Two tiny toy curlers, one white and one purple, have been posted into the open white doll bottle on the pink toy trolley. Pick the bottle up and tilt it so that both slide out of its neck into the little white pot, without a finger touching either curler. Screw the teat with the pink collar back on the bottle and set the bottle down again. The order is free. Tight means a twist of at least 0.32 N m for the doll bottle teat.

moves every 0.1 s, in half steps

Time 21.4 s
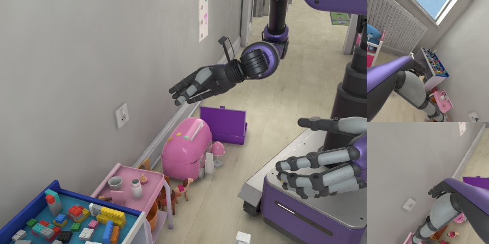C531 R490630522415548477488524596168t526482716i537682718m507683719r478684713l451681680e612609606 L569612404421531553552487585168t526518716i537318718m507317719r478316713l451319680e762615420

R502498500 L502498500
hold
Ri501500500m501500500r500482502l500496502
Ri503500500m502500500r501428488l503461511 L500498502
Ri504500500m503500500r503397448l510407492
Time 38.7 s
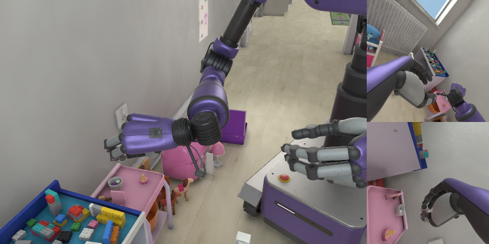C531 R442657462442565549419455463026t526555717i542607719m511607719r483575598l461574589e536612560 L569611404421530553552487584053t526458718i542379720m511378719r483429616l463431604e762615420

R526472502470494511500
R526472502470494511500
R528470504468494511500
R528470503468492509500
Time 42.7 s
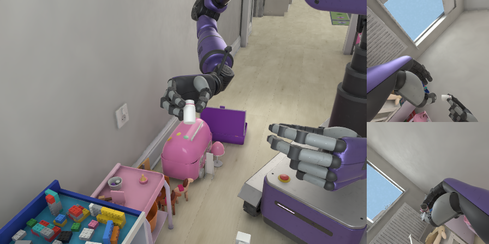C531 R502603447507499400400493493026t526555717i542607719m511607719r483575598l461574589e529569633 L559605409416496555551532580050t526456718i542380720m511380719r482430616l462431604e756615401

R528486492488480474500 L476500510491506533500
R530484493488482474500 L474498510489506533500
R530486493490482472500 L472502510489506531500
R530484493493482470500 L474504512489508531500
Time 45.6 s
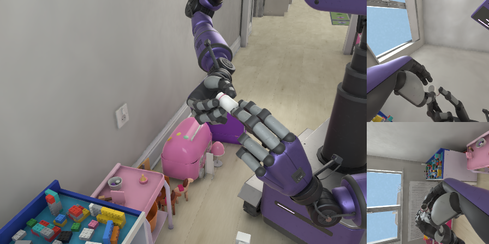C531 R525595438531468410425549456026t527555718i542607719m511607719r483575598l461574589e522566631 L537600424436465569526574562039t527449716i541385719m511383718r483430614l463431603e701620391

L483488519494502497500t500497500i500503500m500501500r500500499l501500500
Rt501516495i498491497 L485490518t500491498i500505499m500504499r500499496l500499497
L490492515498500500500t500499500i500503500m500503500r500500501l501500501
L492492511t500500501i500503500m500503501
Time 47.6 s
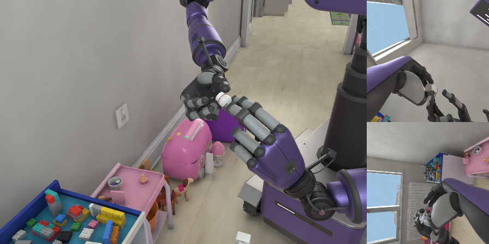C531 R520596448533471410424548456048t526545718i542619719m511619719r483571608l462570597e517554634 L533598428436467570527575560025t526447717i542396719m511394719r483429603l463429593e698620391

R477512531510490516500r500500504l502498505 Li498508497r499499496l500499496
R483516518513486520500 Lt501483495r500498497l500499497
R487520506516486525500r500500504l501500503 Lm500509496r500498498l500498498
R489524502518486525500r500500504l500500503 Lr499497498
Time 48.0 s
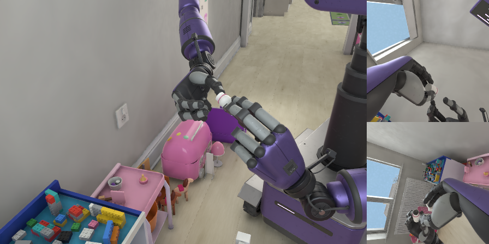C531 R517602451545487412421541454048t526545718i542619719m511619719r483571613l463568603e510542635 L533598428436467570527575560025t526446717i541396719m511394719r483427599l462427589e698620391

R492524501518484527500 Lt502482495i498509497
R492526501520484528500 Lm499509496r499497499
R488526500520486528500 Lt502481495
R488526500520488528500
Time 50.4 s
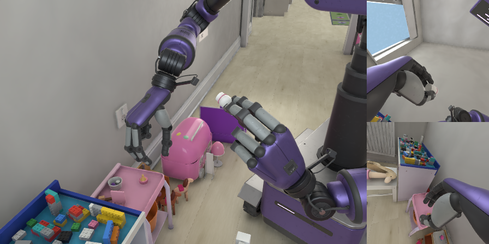C531 R467661464512598484414503449048t526545718i542619719m511619719r483571615l463568605e516575615 L533598428436468570528575560025t526446717i542397719m511395719r482425598l461427589e698620391

R439550514525510520500
R450550510519508517500
R462554508516506513500e503542444
R479552505511504510500e505534456
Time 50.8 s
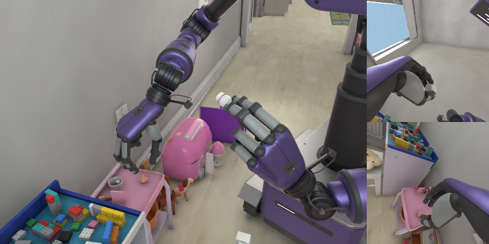C531 R456673467502600499411502455048t526545718i542619719m511619719r483571615l463568605e516584604 L533598428436468570528575560025t526446717i542397719m511395719r482425598l461427589e698620391

R491546503e509528469
R500534500e511522480
R502522500e509516483
R504510501e505512485
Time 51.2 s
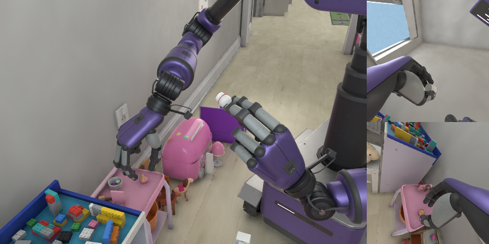C531 R455680467501600500411501455048t526545718i542619719m511619719r483571615l463568605e518587602 L533598428436467570527575560025t526446717i542397719m511395719r482425598l461427589e698620391

Re502510486
hold
hold
R500504502t500502500i500498500m500498500
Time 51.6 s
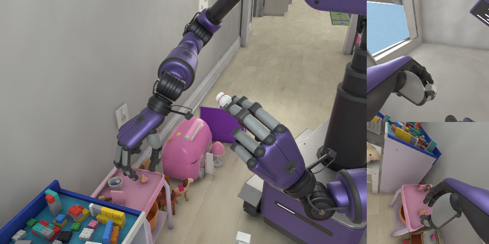C531 R455681467500600499411500455048t526545718i542619719m511619719r483571615l463568605e518587602 L533598428436467570527575560025t526446717i542397719m511395719r482425598l461427589e698620391

R500510502i500499500m500499500l501501499
R499516504t500506499i500497499m500497499r500500497l501501497
R499520504502500502500t500501500i500499500m500499500r500499500l501500500
R499524504t500504499i500498499m500498499r500500498l500500499
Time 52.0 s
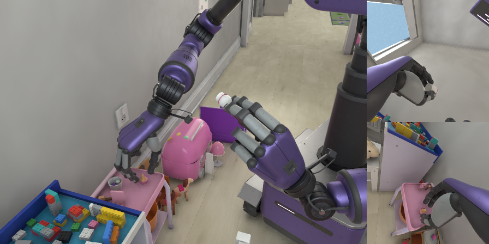C531 R455685468500600500411500455042t526549717i542617719m511617719r483570614l463568603e519588601 L533598428436467570527575560025t526446717i542397719m511395719r482425598l461427589e698620391

R500526502t500499500i500501500m500501500r500500502l500500501
R500520502t500504500i500499500m500498500r500501499l500500499
R502514502t500500501m500498501r500500502l500500501
R502508502t500502501i500497501m500496501
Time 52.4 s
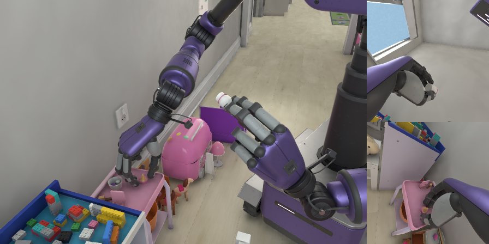C531 R455690468500600501411500455039t527551717i542616719m511615719r483571615l463568604e521590600 L533598428436467570527575560025t526446717i542397719m511395719r482425598l461427589e698620391

Rt500503500i500497500m500496500
R500500500t500504500i500496500m500495500
Rt500505500i500495500m500495500
Rm500495500
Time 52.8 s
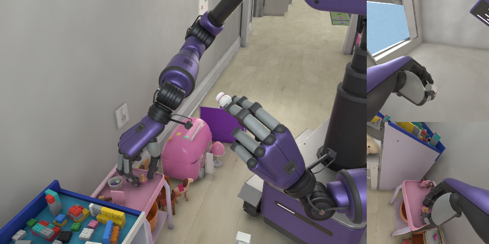C531 R454690468500600500411500455030t526554718i542611719m511609719r483570616l463568604e521590600 L533598428436467570527575560025t526446717i542397719m511395719r482425598l461427589e698620391

Rt500505500i500495500m500495500
Rt500505500i500495500m500495500
R502498502t500501500i500495500m500499500 L504500501502500498500
R502492502t500503499i500499500m500499499 L511504498505500495500
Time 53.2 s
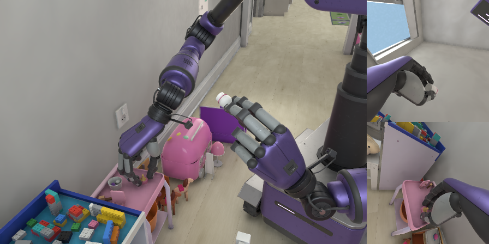C531 R455689468500600500411500455026t526554719i542606720m511606720r483570616l463568604e521590600 L534598428436467570528574561025t526446717i542397719m511395719r482425598l461427589e699620391

R502480502t500507498i499498499m500497498r500500498l501500499 L523512496509500491500
R500466500t501512497i499497498m500495498r500500495l501501495e485494492 L534520491516500488500
R502456498498500500500t501513497i499495498m499494498e481488495 L544528491521500485500
R509450497497498495500r500500495l501501496 L550532490525500484500
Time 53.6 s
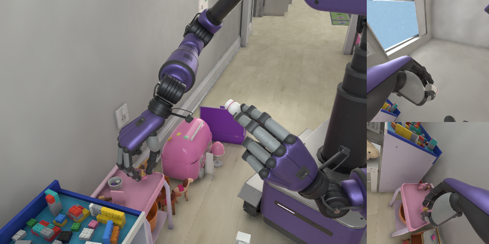C531 R455682468500600499411499455023t527557718i542607719m511605719r483570611l463569600e519588602 L541604425433466566536562569025t526446717i542397719m511395719r482425598l461427589e710622393

R519448495493496491500r500500495l501501496 L550534490527500482500
R528448488490492486500i499495499r499501495l501501496 L546536489530500480500
R541448482485488481500t500507498i499497499m500496499r499501495l500501496 L542536491528500480500e560502540
R550448480480486476500t500505498m500497499r499501496l500501496 L539534494527500482500e554500539
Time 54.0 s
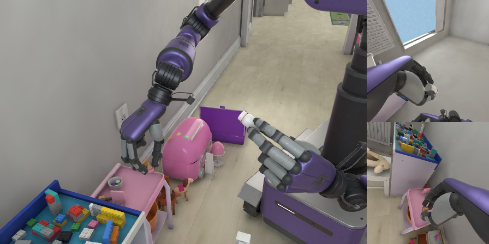C531 R463671464511599490414504449023t527557718i541607719m510605719r483571605l463571595e516581608 L551612422428464559545540580025t526446717i542397719m511395719r482425598l461427589e727622400

R554448478476486474500r500502497l500500498 L533534497527500482500
R556450477474486473500r500502500l500500501 L525534498528500480500
R558452477474486473500 L520534499528500480500
R556450477476486474500 L516534503526500480500
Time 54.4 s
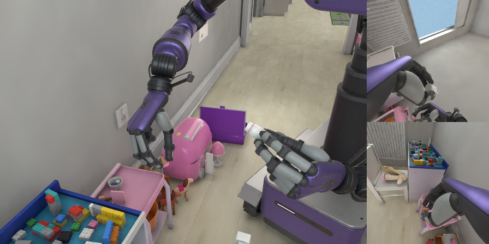C531 R478660457531592475422509438023t526556717i541606719m510605719r483573605l462571595e513572615 L555620421422464552550514585025t526446717i542397719m511395719r482425598l461427589e739621407

R555448474476486472500 L510532504525500482500
R557450475474486472500 L504532503525498482500
R556452477474486473500t500506499i500498500r500500501l501499501 L499534506526498480500
R557452475474486473500 L496532510528500478500
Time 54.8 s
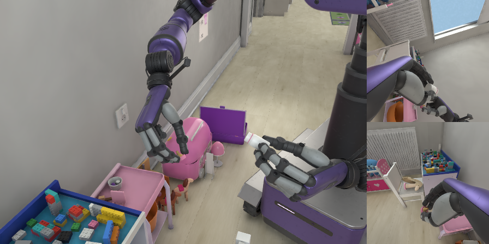C531 R492649451551579465433512427023t526556718i541607719m510605719r483573605l462571595e509564619 L555628422417466545551488585024t526446717i542397719m511395719r482425598l461427589e746620416

R555452472474486472500 L493530507526500480500
R555454472474488472500 L492526509521500483500
R557454473476488474500 L495520507514500486500
R559454473476486474500 L497512504510498489500
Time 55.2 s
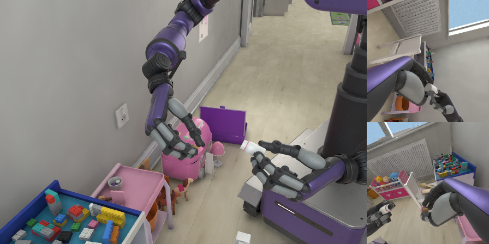C531 R506638445569560459443510418023t526556718i541607719m510605719r483573606l462570596e510567617 L554634423414469540549469581024t526446717i542397719m511395719r482425598l461427589e748620425

R559454471476486472500 L497504504t502479494i498508497m499510495
R560456469476486472500 L498500502500500498500
R560462469478486474500
R560470469479488478500 L502500500500500500500
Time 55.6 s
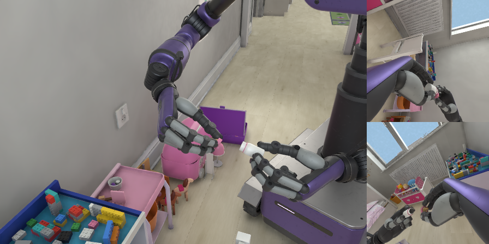C531 R520628438583539459454505411023t526556718i541607719m510605719r483573606l462570596e518580611 L553634423413470540549467581024t526446717i541396719m511395718r482425598l461427589e748620428

R557480473484492483500
R551492476492496489500
R539498482495498493500
R526502490
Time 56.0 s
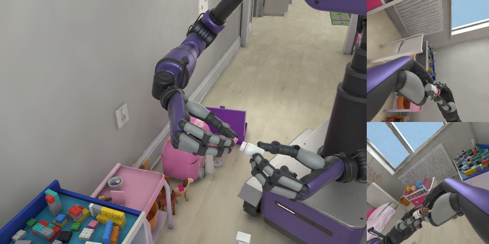C531 R530627433587531460458502409023t526556718i541607719m510605719r483573606l462570596e524589606 L553634423413470540548467581024t526446717i541396719m511395718r482425598l461427589e748619428

R513502496
R504500499
R502498500
hold
hold
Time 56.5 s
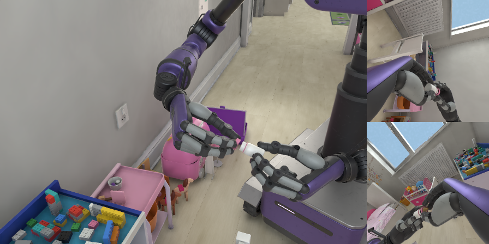C531 R531627433586531460457502410023t526556718i541607719m510605719r483573606l462570596e525590605 L553634423413470540548467581024t526446717i541396719m511395718r482425598l461427589e748619428

R504500499500496498500
R509500495500492498500
R513500494500492498500
R513502494
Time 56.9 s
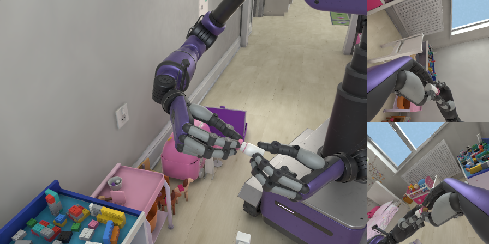C531 R533627432589529465462503408023t526556718i541607719m510605719r483573606l462570596e523591602 L553634423413470540548467581024t526446717i541396719m511395718r482425598l461427589e748619428

R511502496
R508502499
R506500501
Rt499505499i499497499m501498499
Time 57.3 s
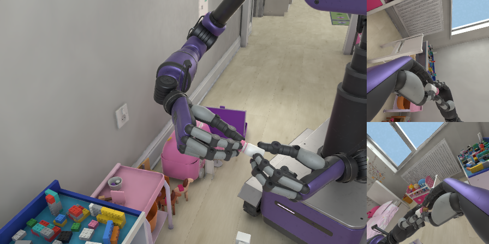C531 R534628431589529464462503408023t526557718i541606719m510605719r483573606l462570596e524592602 L553634423413470540548467581024t526446717i541396719m511394718r482425598l461427589e748619428

Le490504488
Le490504474
Ri500498499 Le489504466
Le488504462
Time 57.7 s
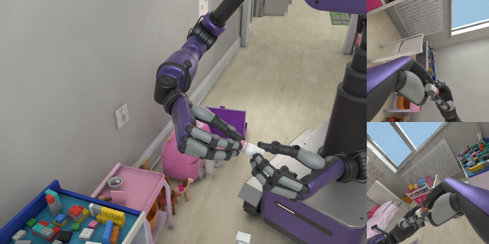C531 R534628431589529464462503408023t526557718i541606719m511606719r483573606l462570596e524591602 L553634423413470539548467581024t526446717i541396719m511394718r482425598l461427589e748620424

Le487504457
Le487504453
Le486502451
L500496502e484502449
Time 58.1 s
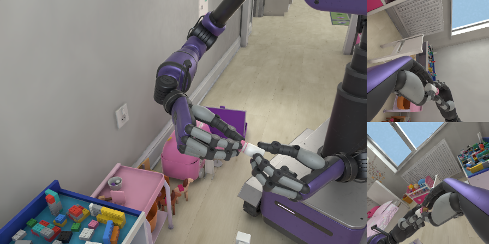C531 R534628431589529464462503408023t526557718i541606719m512606719r483573606l462570596e524591602 L553634423413470539548467581024t526446717i541396719m511394718r482425598l461427589e748620416

Le482500446
Le481500442
Le478500438
Le476498437
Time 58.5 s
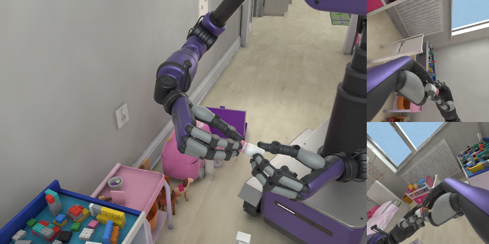C531 R534628431589529464462503408023t526557718i541606719m512606719r483573606l462570596e524592602 L553634423413470539548467581024t526446717i541396719m511394718r482425598l461427589e746619405

Le472496435
Le470494432
R502500500502500498500 L500500502498502502500e469494440
R502498500509502497500 L500498502491500505500e472498463
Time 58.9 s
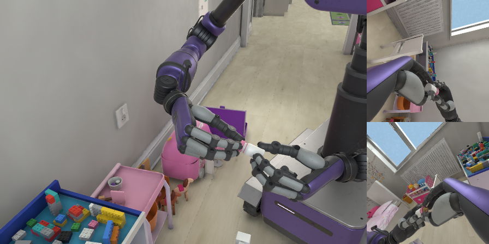C531 R534628431589529465462505408023t525557718i541606719m512606719r483573606l462570596e524591602 L553634423413470539547468582024t526446717i541396719m511394718r482425598l461427589e742618394

R502498500517506495500 L498498500483496507500
R502498500530510489500t502505499m499496499 L498498502471492514500
R502496500541514484500e429440499 L500496502463488518500
R502496500545516485500 L498496502460486520500
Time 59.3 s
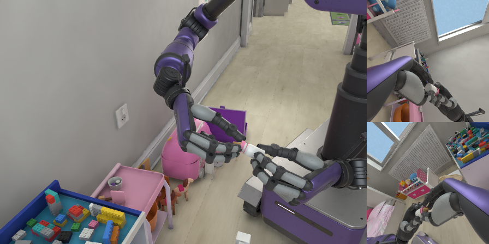C531 R534628431589528465457533416023t526557718i541606719m511605719r483573606l462570596e513582604 L554635422413471539543494590024t526446717i541396719m511394718r482425598l461427589e737619392

R502496502545516485500 L497498504460486520500
R502498502545514485500 L497498504458488520500e442508497
R502498500545514485500 L497498504458488520500
R502496500547514485500 L498496502456486521500t500480494m500510496
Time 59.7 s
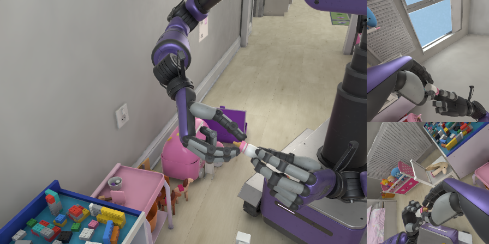C531 R535628431589528464455565440023t526557718i541606719m511605719r483573606l462570596e502570602 L554635423413471539531530590024t526446717i541396719m511394718r482425598l461427589e727621392

R502496500552516482500 L497496504451484525500
R500496498556516481500 L498498502449484526500
R502498498562516478500 L498498502443482527500e416500492
R503498496569518473500 L498498502434478532500
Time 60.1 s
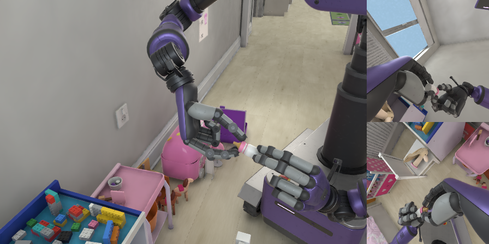C531 R535628431588529462463591484022t526557718i541606719m511605719r483573606l462570596e494567591 L553635423412471538508570571024t526446717i541396719m511394719r482425598l461427589e714621393

R501498496576520470500 L498496502427478535500
R502498498580520466500 L496498501424478534500
R503496496578518468500t501506499 L496498499426480535500
R505496497570516471500 L498496502434482532500
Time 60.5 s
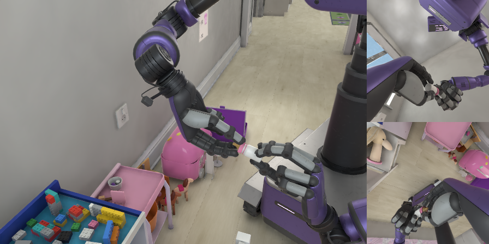C531 R534628431588530462489589545021t526557718i541606719m511604719r483573606l462570596e487568568 L553635422412471538476595520024t526446717i541396719m511394719r482425598l461427589e698619388

R505496497550510480500i499498500 L500496502454490523500e445482467
R507496497520500491500 L500496502480498511500
R506498499503496496500
R506498501i500497499
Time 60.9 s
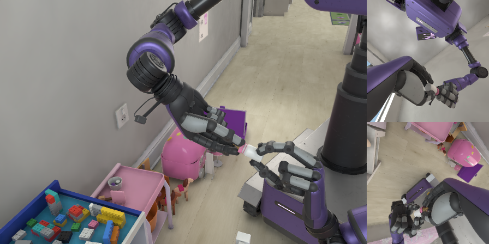C531 R534628431588530464497580560020t526558718i541605719m511603719r483573606l462570596e486569557 L553635422413470539469595504024t526446717i541396719m511394719r482425598l461427589e693617383

L500496502500502500500
hold
hold
hold
R504498501t500504499i500498500 Lt503476493i498511497m499513494
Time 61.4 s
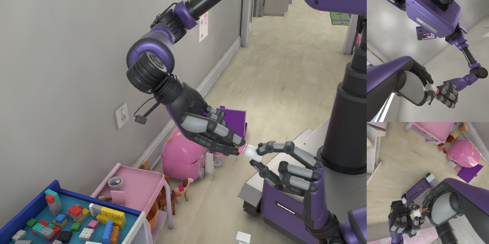C531 R534628431589530464497581559020t526558718i541605719m511603719r483573606l462570596e486569557 L553635422413470539469595504024t525446717i541396719m511394719r482425598l461427589e693617382

Rt500501500i500499500m500499500 Lt504468489i497515495m499517492
Rt500499500i500501500m500501500 Lt504467489i497516495m499518492
Rt500498500i500503500m500503500 L498496502t504466489i497517495
Rt500497500i500504500m500504500 Lm499519492
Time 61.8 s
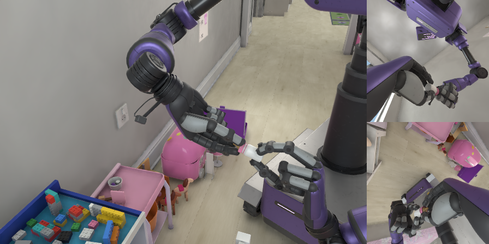C531 R534628431589530464497581559023t526556718i541606719m511605719r483573606l462570596e486569557 L553635422413470539469595505024t526445717i541396719m511394719r482425598l461427589e693617382

Rt500496500i500505500m500505500
Rt500491500i500509500m500509500r500499503l500499503 Lm499518492
Rt500491499i500506500r500497505l501498505
Rt500495500r500498508l501498505
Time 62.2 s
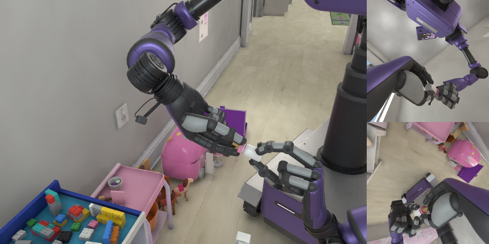C531 R535628431589529465497581559041t526547717i542615719m511614719r483570610l462568600e486569557 L553635422413470539469595505023t526445717i541397719m510395719r482425598l461427589e693617382

Rt501500500r500498505l501499504
R500498500496498501500t500502500r500500504l501500503 L502498502504502499500
R500498500474492510500l500500503 L502498502529510486500
R502498500452484519500e504498549 L502498502555518474500
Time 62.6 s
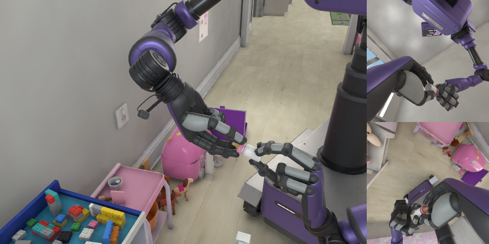C531 R535628430589529465490588547040t526548718i542615719m511615719r483570615l463568604e487569559 L553635423414470541477595521023t526445717i541397719m510395719r482425598l461427589e694618384

R502498502444482523500 L504498503566520470500
R500498502446486524500r500500501 L504498501561518471500
R506500503458496522500 L504500501537510482500
R513500504473506518500t500504500i500497500m500497500 L504498501513500494500
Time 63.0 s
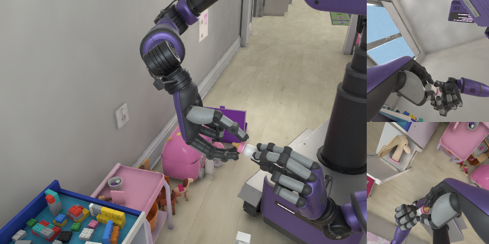C531 R536629430587531463471595511040t526549717i542615719m511615719r483570616l462568605e489568575 L553635423414470541497583555023t526445717i541397720m510395719r482425598l461427589e704621390

R514500502487508508500m500496500
R506498501496506501500t500504500i500496500
Rt500504500i500496500m500496500
R502498500502502498500t500504500m500496500 L500498500498498502500
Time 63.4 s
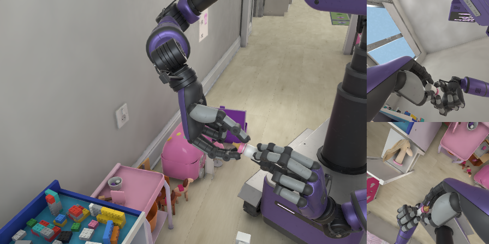C531 R537629430585532459469595509030t526554717i542610719m511610719r483570616l462568605e490568581 L553635423413470539496583555023t526445717i541397719m510395719r482425598l461427589e705621391

R502498500509504495500t500504500i500496500m500496500 L500498502491496505500
R502498500518506491500t500499500i500501500m500496500 L500498502482494509500
R502498500524508488500t501500500i499500500m501500500 L500498500474492512500
R502498498529508486500t502513497i499495499m500495498r499501497l501501498 L500498500472492512500
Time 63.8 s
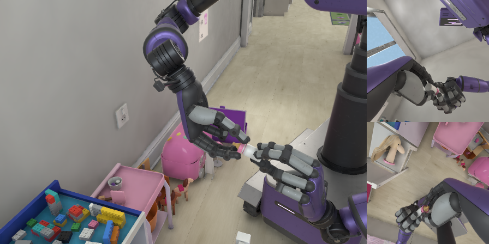C531 R537629430585531458477594525028t526554718i541610719m511607719r483570616l462568605e489568577 L553635423413470539487590541023t526445717i541397720m510395719r482425598l461427589e701620390

R500498498529508486500t503527492i498487496m500490495r500500495l501501495 L500498500469492513500
R502500500529508486500t504536487i498482494m499484493r500500495l502501495 L500498500469492513500
R502500500529508486500i497482494r500500495l501501496 L500498500469492513500e459488479
R500498500529508486500t506533488i497482494m499484493r500501495l501501496 L502496498471492514500
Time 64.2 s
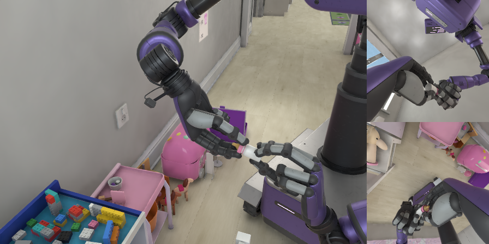C531 R537629430585531458490588547022t523559716i542609719m511606718r483570609l463570599e488569567 L553635423413471539476595518023t527446717i541396720m510395719r482425598l461427589e696619386

R500498500526508488500r500501495l501501496 L502496498473494514500
R502500500522506489500t509533489r500501495l501501496 L502498498478494513500
R500500500513504494500r499501495l500501496 L502498498487498506500t500465488i497518493
L502498500496500501500
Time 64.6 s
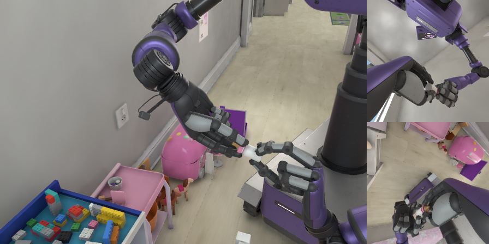C531 R537629429585531459498581559022t522559717i542608719m511606718r483571603l463571593e487570560 L553635423413471539470595505023t529446717i542396720m510396718r482425598l461427589e693617383

R502498502t511533488r499501495l500501496 L502496500
L502496500500500502500
Rr500502497l500501497
L502498500498500502500t498465488m500516493
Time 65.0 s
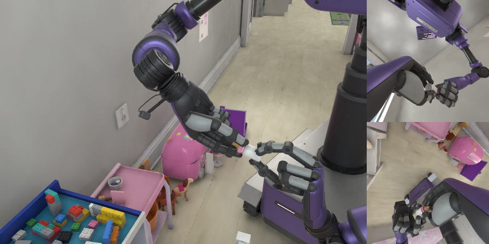C531 R537629430586531459498581558022t522559716i542608719m511606718r483572599l462572590e487570560 L553635423413470539470595505023t529446717i542396719m510396718r482425598l461427589e693617383

R500498502507502497500t512533488r499503499l500501499 L502498500493498505500
R500498502513504494500 L502496498487496506500
L500498498489496504500
L502498500
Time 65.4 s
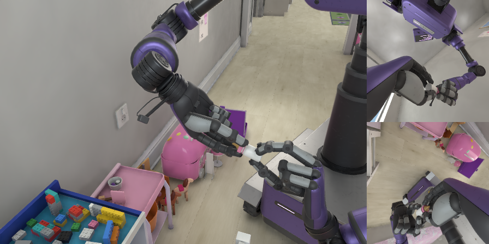C531 R537629430586532459501578562021t522559716i543607719m511606718r482574598l461573589e487570558 L553635422413470539467594498023t530446717i542396719m511396719r482425598l461427589e693617382

hold
Rt514533489i496483495m499483493r500501499 L502498500
R500498500502502498500 Lt496465488
R500500500507502497500 L502498500495498503500
R502500502511504496500 L502498500491498505500
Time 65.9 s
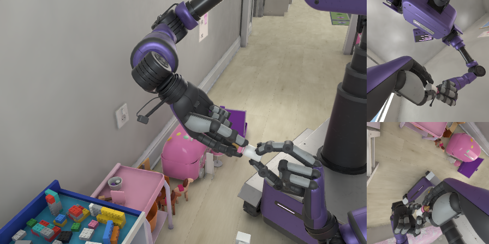C531 R537629430586531459502578563021t521559716i542607719m511606718r482575598l461573589e487570558 L553635423413470539467594498023t530446717i542396719m511396719r482425598l461427589e693617382

R502498500511504496500t516534488i496483494 L502498500489496506500t495466488
R500498500509504495500 L502496500489496506500
Lt492466488m500515493
hold
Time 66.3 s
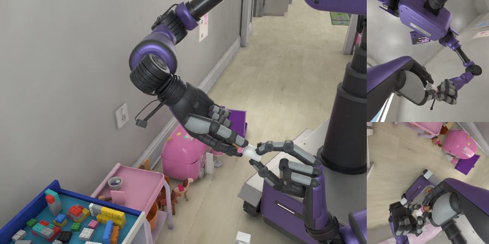C531 R537629429585532459505574567021t521559716i542607719m511606718r482575598l461573589e487570556 L553635422413470539465593492023t532445717i542396719m510397718r482425598l461427589e692616380

hold
R500498502504502499500t518531490i496484495m499484494 L504498501t495483495i498509497m500508497
Rt518528491i496485495m499485494 Lt501500500i499500500m499500500l500500501
Rt518527491i496486495m499486494 L504498501t500501500i500499500m500499500l500500501
